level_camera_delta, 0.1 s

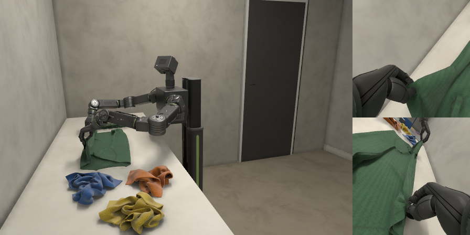R -641 523 1770, 0 100 0, -6 0 -100, 0, tips 12 40 102, 17 52 106, 1 51 106, -11 42 103, -23 44 92. L -520 454 1313, -24 97 0, 97 23 -3, 0, tips 14 -41 101, 17 -52 106, 3 -49 105, -11 -43 102, -23 -44 92. Base. Camera 1372, 0 24 97, 100 2 0

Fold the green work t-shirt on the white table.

R500500500t507530479i499473487m503486493r500499500l500500500 L504501502500500501500t505472481i499527487m501512494r500500500l500500500 B500500500
